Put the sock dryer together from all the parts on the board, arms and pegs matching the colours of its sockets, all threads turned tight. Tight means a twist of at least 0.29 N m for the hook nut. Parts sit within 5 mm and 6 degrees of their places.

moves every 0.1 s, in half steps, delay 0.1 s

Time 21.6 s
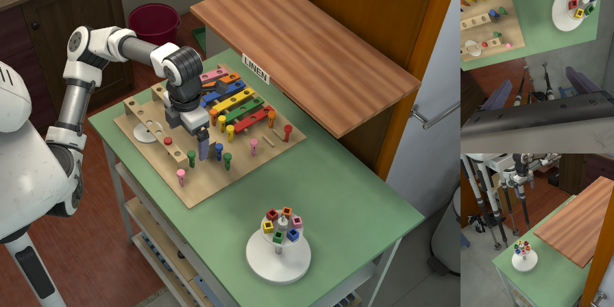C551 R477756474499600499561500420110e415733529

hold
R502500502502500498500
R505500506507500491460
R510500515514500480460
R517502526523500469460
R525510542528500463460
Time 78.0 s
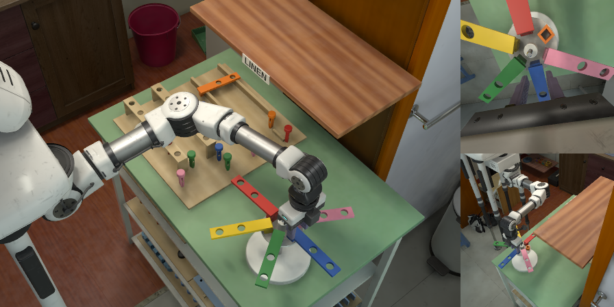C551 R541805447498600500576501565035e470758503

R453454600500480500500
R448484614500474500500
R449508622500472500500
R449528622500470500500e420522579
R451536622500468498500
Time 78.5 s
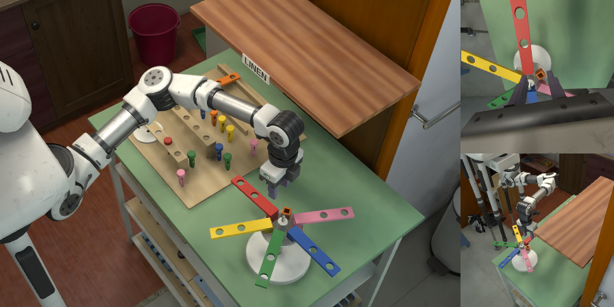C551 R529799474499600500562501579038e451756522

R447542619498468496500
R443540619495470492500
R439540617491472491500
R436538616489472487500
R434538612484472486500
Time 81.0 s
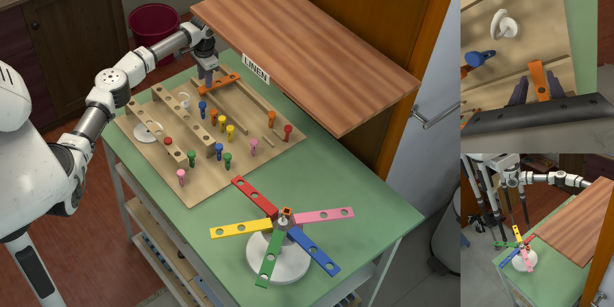C551 R480841607499600497449502586038e421780541

hold
hold
hold
R500508500
R500516500
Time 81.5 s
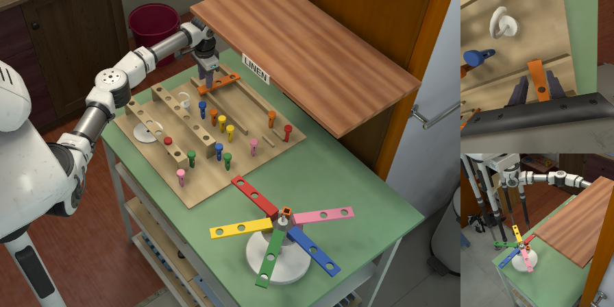C551 R480841607499600498449501586038e421780541

R500526500
R500530500
R500526500
R500518502
hold
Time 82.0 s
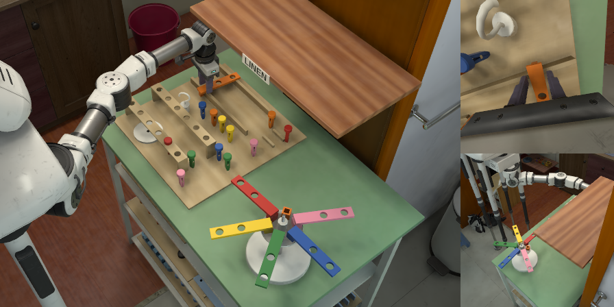C551 R480847607499600498449501586038e421783541

R500504500
hold
R500500500500500500462
hold
hold
hold
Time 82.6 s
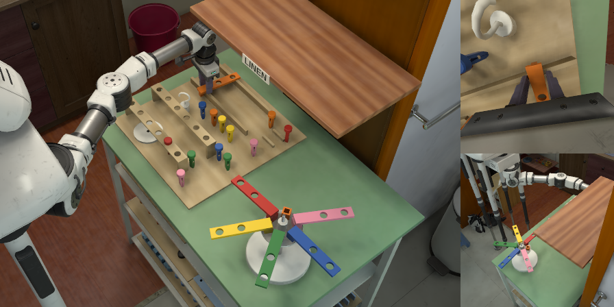C551 R480848607499600498449501586029e421783541

hold
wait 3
R492488501504500498500
R482470500507498493500
R467442494512498485500
R460420482515498476500
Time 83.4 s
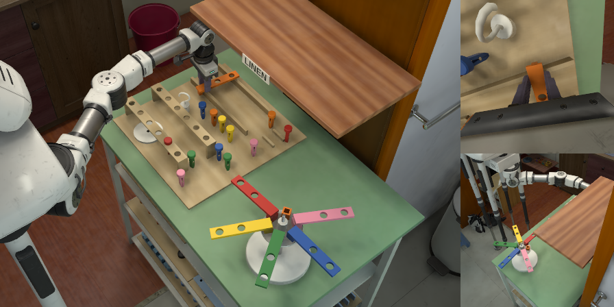C551 R478844607502600502449499586028e409780543

R461408456517496472500
R472406431517492472500e354476490
R493418402513488474500e381482483
R513434384509486477500e416486483
R528452372504484481500e444486486
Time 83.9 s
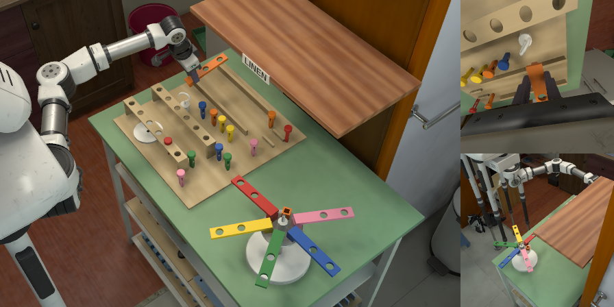C551 R472822592523596518442499582028e376774541

R531464366500484486500e471486491
R531472364497486492500
R527476362496486496500
R521478363492486499500
R517482361490486501500
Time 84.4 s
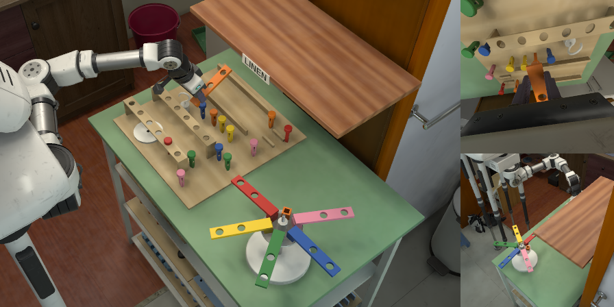C551 R479813559529593523432503573028e373769540

R513486360487486506500
R509488360487486509500
R507490360485488512500
R507490360483488514500
R515490362483486514500
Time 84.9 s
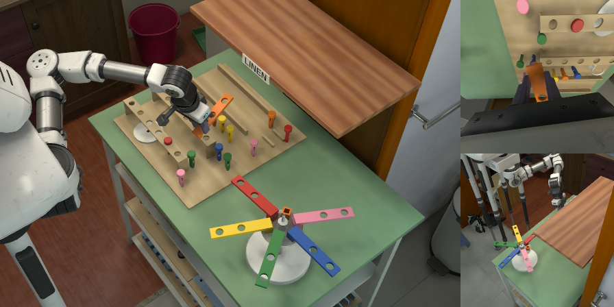C551 R481809524521596516423506564028e385760541

R525488362486484516500
R544486368485484514500e626468490
R563484376485484512500e637474481
R583482392487484511500e642478470
R598480407491484509500e642478456
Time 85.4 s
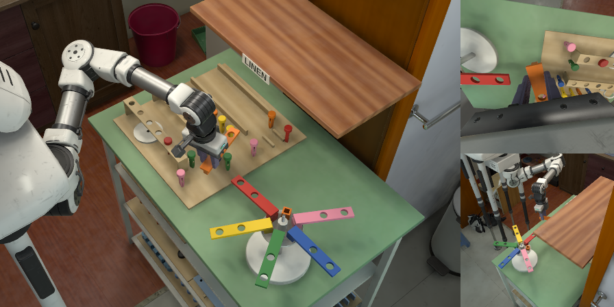C551 R492805492507600506415503552028e417752537

R612478423493484507500
R622478436494484503500
R629480447496484502500
R632486453496486502500
R618498459496486500500
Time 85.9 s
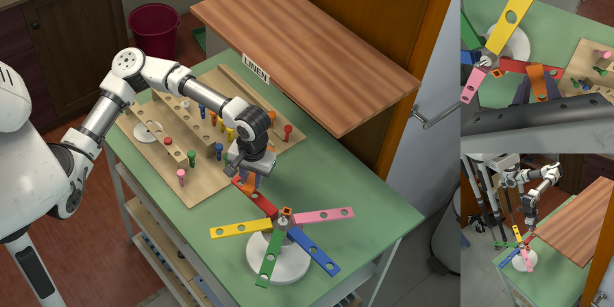C551 R521801474499600501408499539028e449749521

R599512467498488500500
R566524481
R536528494
R512520503500498498500
R502508504
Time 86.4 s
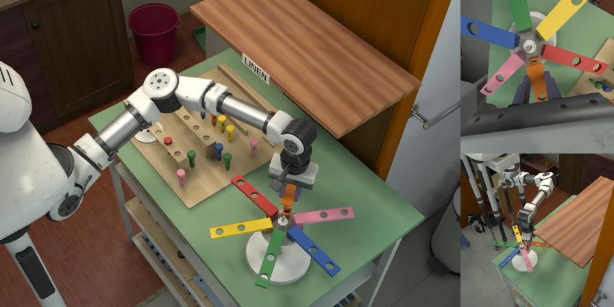C551 R539805467498600500406498533028e461753511

hold
hold
R500504502500502500500
R500508500
R500510500
